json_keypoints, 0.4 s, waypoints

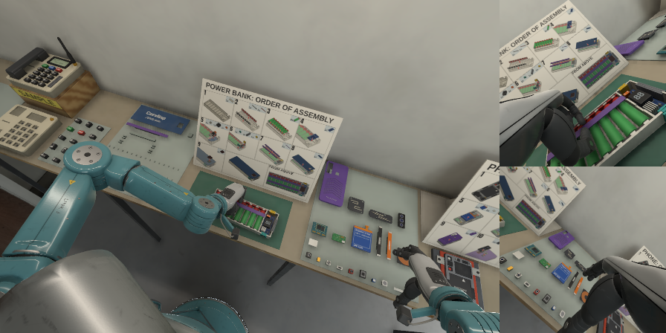R 400 -430 1007, 0 0 -100, 100 0 0, 96, tips 15 -12 123, 21 106 124, 4 106 125. L 488 5 882, 12 -13 -98, -99 9 -13, 2, tips 18 -34 106, 19 -57 108, 6 -45 65. Base. Camera 202 -95 1620, 50 13 -86, 33 -94 5
{"right": {"points": [399.3, -429.7, 1126.6, 341.5, -429.8, 1006.5, 457.5, -429.9, 1006.7], "thumb": [15.0, -12.0, 123.1], "index": [21.2, 105.6, 124.2], "middle": [4.1, 106.3, 125.3]}, "left": {"points": [474.3, 20.8, 999.7, 477.2, 5.9, 880.2, 499.2, 3.8, 883.0], "thumb": [17.8, -33.7, 106.1], "index": [18.9, -57.4, 108.1], "middle": [6.4, -44.6, 64.5]}, "base": [0.0, 0.0, 0.000]}

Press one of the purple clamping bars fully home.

{"left": {"points": [474.5, 21.1, 999.9, 475.4, 6.4, 880.1, 501.3, 3.9, 883.4], "thumb": [17.8, -31.3, 106.2], "index": [17.9, -62.5, 108.2], "middle": [6.4, -43.6, 71.9]}, "base": [0.1, -0.1, 0.000]}
